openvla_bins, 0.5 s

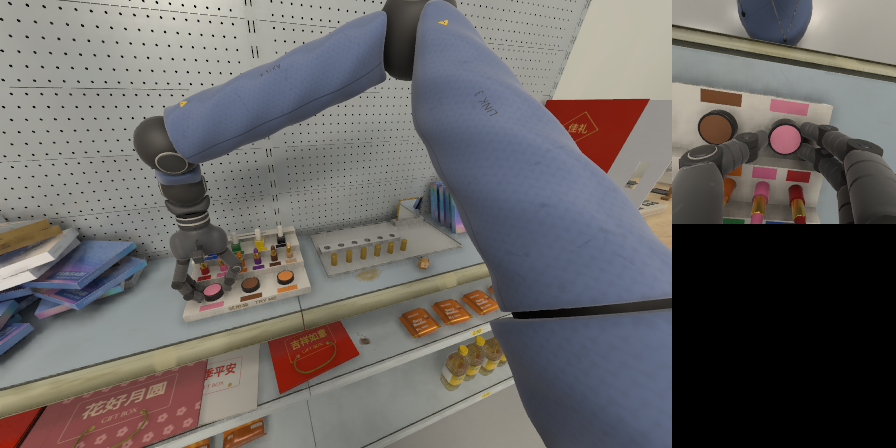R -309 159 562, -4 89 46, -92 15 -37, 37, tips 0 -31 176, 15 30 178, -15 29 178. Base. Head -18 28. Camera 450, 0 -88 -47

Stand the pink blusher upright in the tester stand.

128 126 127 128 128 128 71 128 120 130 128 136 129 128 134 129 128 128 128 128 128
